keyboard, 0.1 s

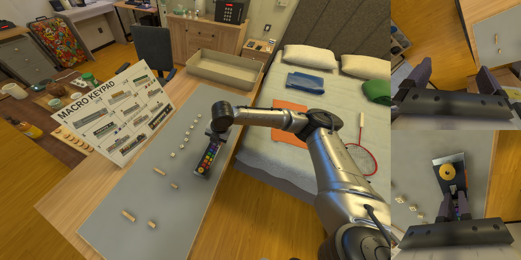R 93 509 306, 0 100 0, 88 0 -47, 13. L -449 233 -108, 0 100 0, 87 0 50, 94. Base. Head -30 54. Camera 571, 0 81 58, 100 0 0

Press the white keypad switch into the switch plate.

R> f3 x13
